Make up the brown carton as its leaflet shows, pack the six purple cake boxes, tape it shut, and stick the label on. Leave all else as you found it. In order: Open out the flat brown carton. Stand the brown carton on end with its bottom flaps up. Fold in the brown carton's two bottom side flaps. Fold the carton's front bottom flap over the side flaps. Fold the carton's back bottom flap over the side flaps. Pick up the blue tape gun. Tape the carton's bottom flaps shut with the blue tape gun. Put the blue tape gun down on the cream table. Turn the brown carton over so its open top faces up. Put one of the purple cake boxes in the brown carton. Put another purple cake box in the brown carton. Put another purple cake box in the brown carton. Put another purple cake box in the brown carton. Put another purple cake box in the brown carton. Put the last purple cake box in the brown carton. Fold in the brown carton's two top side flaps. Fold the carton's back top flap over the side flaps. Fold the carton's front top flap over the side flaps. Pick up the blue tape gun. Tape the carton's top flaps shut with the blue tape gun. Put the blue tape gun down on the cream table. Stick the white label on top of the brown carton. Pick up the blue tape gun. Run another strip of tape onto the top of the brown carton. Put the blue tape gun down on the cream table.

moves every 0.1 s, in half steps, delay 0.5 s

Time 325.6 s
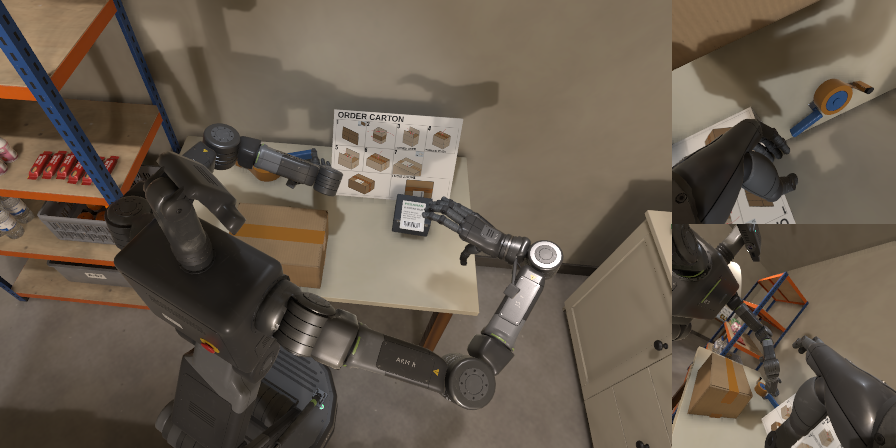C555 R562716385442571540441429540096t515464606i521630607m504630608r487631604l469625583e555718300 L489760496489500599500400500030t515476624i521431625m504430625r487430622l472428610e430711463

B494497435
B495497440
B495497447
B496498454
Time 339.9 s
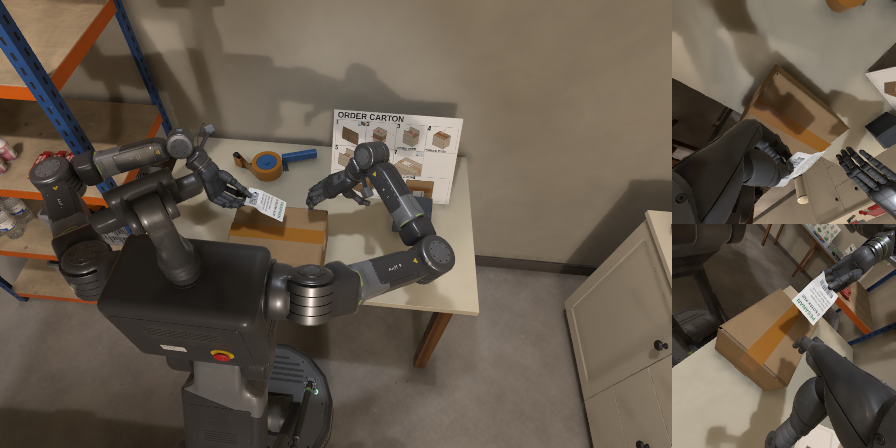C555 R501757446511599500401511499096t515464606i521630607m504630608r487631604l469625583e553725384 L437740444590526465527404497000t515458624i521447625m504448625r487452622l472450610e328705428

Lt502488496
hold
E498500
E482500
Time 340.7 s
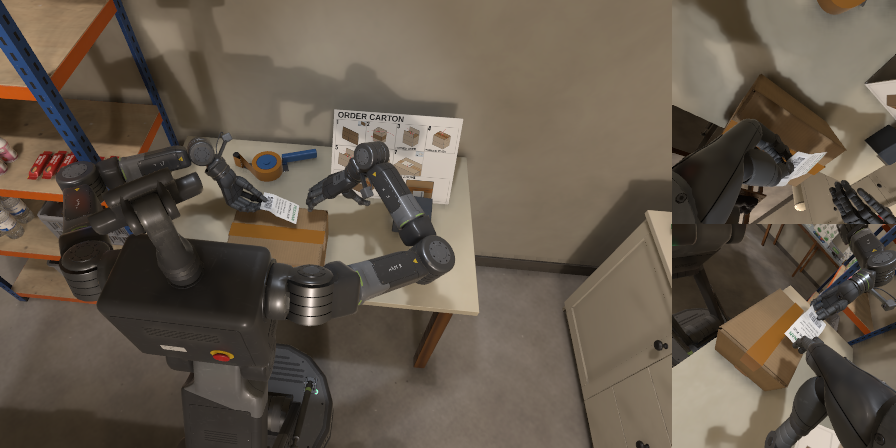C555 R501757446511599500401511499096t515464606i521630607m504630608r487631604l469625583e553725384 L444756453590527466527404497000t516458625i521447625m504448625r487452622l472450610e338714432

E376500
E394500
E428500
hold
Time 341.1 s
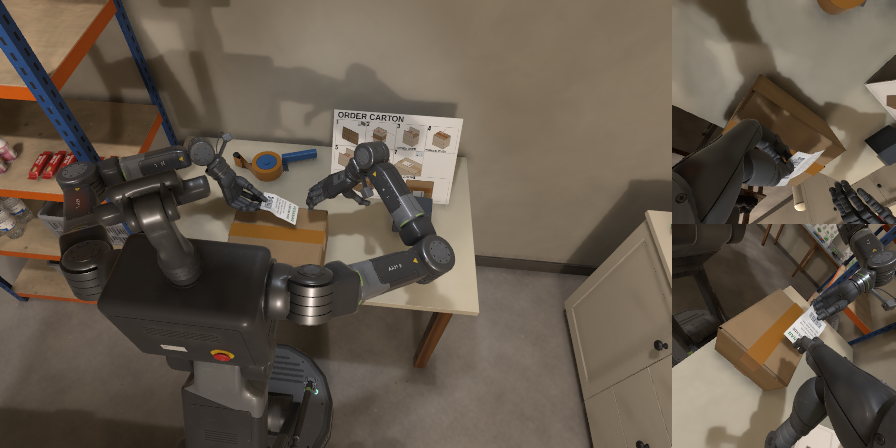C555 R501757446511599500401511499096t515464606i521630607m504630608r487631604l469625583e553725384 L444756453590527466527404497000t516458625i521447625m504448625r487452622l472450610e338714432

hold
hold
hold
hold
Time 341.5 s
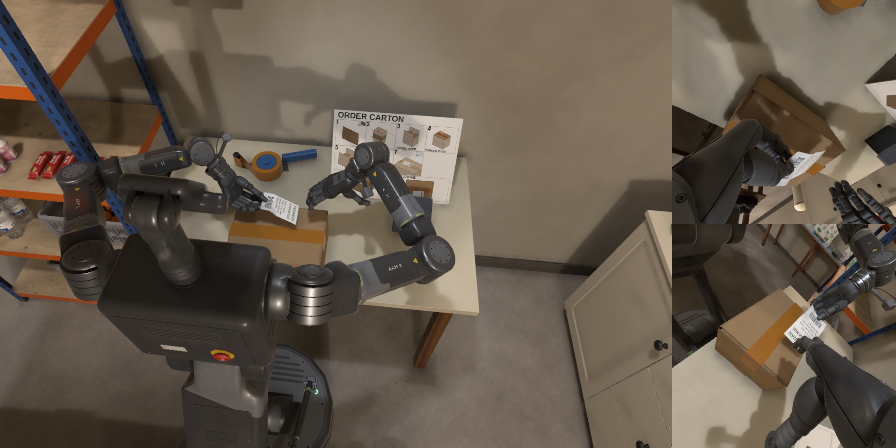C555 R501757446511599500401511499096t515464606i521630607m504630608r487631604l469625583e553725384 L444756453590527466527404497000t516458625i521447625m504448625r487452622l472450610e338714432

hold
R495498497 L499500498
R481506497 L502508499
R464514497 L506518498
R456518499 L505524496
R456518499500498500500 L503524497
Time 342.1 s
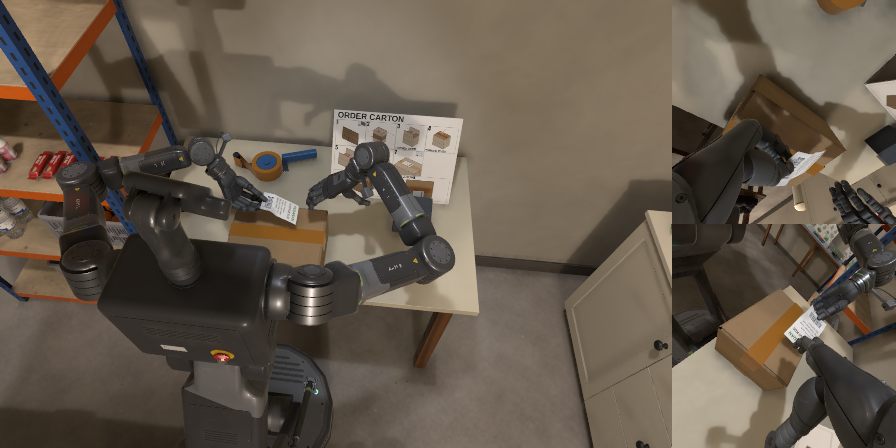C555 R501757446511599500401511499096t515464606i521630607m504630608r487631604l469625583e553725384 L444756453590527466527404497000t516458625i521447625m504448625r487452622l472450610e338714432

R458518497 L499522498
R462520496 L498522499500500500500
R470524498 L494520500
R479526499 L490516501
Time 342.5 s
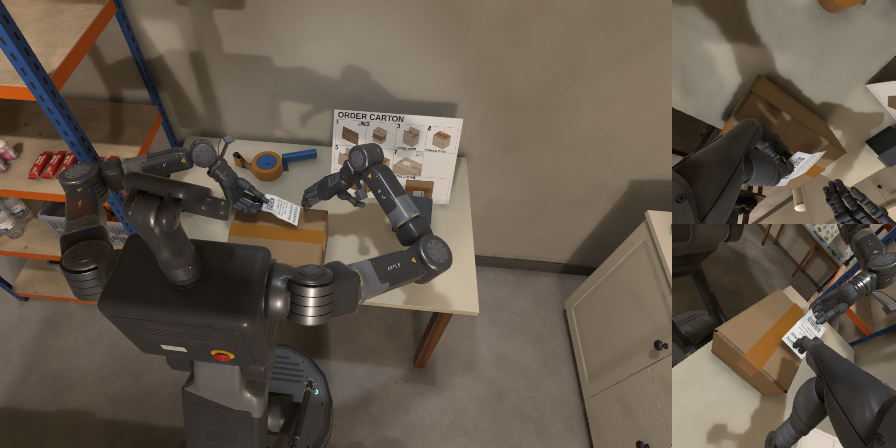C555 R496759446511599500401511499096t515464606i521630607m504630608r487631604l469625583e552726385 L445759453590527465527404497000t516458625i521447625m504448625r487452622l472450610e339715432

R485528500 L487516499
R492528500 L489516499
R496528499
R497524497 L498502499
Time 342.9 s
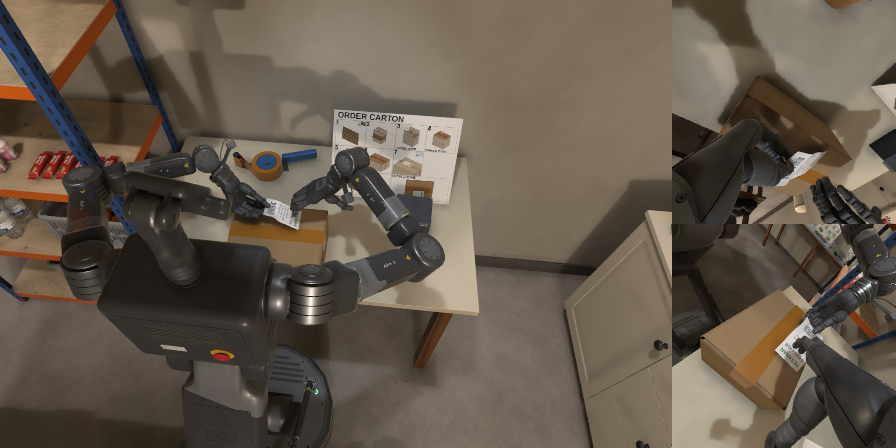C555 R488764446511599500401511498096t515464606i521630607m504630608r487631604l469625583e548729388 L446764453590527465527404497000t516458625i521447625m504448625r487452622l472450610e340717432

R497524497
R496522499
R496514499
hold
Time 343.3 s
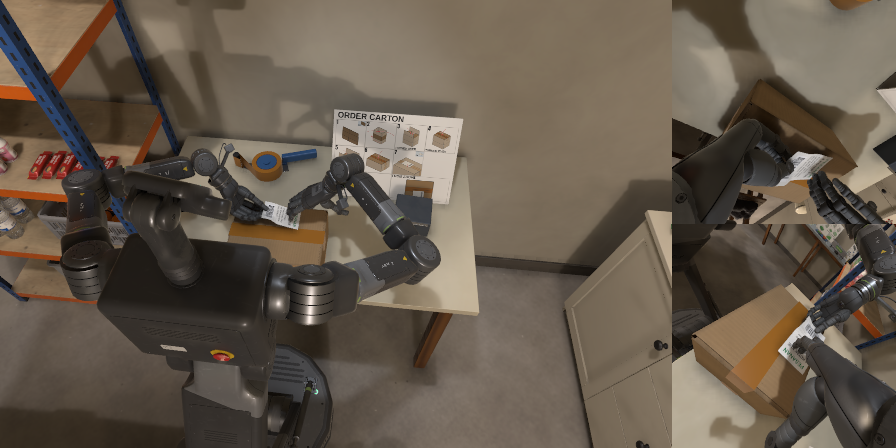C555 R485770447511599500401511498096t515464606i521630607m504630608r487631604l469625583e547732388 L444768453590527465527404497000t516458625i521447625m504449625r487452622l472450610e339719431

hold
hold
Lt501493498i500503499m500503499
Lt500499500i500500501m500501500
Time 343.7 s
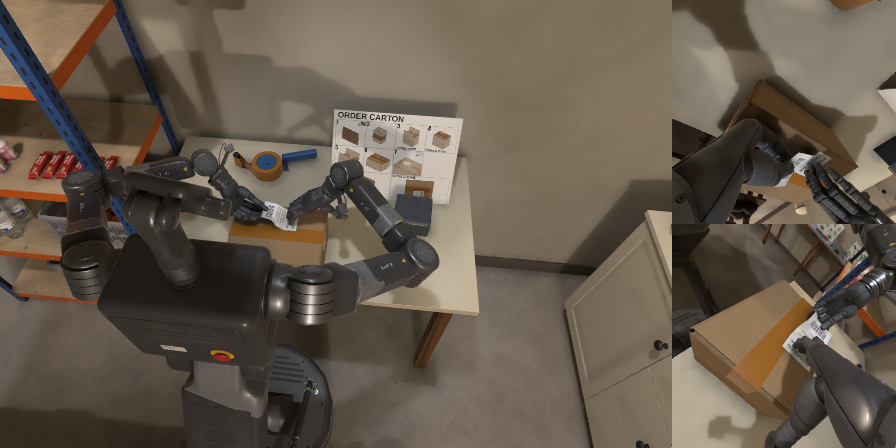C555 R485774447510600501401510498096t515464606i521630607m505630607r487631604l469625583e546734387 L444768453590527465527404497000t516459625i521448625m504448625r487452622l472450610e339719431

Rm499500501 Lt500501500i500499500m500499500r500499500l500499500
Lt500501500i500498500m500498500r500498500l500498500
Lt500502499i500498499m500497499r500497500l500497500
Lt500502500i500497500m500496500r500496500l500496500
Rm499501502 Lt500509499i500491500m500487501r500489500l500490500
